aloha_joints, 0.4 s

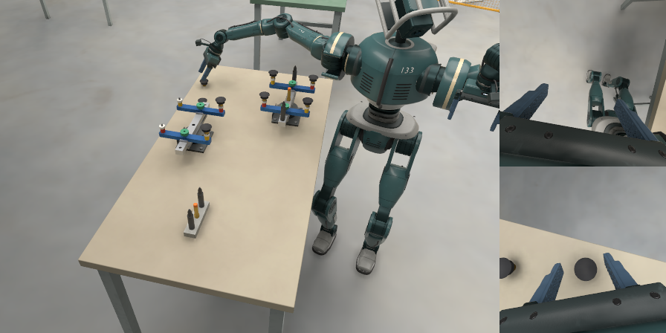R joints 84 120 -110 51 125 -46 146, 57 -864 66, 34 -37 -87, -73 -69 1, 68. L joints 3 123 30 120 -45 97 -139, 289 300 344, 0 0 -100, 0 -100 0, 110. Torso joints 406. Base. Camera 1501 198 1065, -65 -36 -67, -49 87 1
[0.059, 2.147, 0.515, 2.094, -0.783, 1.701, -2.424, 1.00, 1.459, 2.087, -1.913, 0.898, 2.186, -0.806, 2.553, 0.61, 0.406, 0.000, 0.000, 0.000]

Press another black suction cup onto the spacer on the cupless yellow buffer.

[0.059, 2.147, 0.515, 2.094, -0.783, 1.701, -2.425, 1.00, 1.568, 2.079, -2.045, 0.877, 2.200, -0.755, 2.515, 0.61, 0.406, 0.000, 0.000, 0.000]
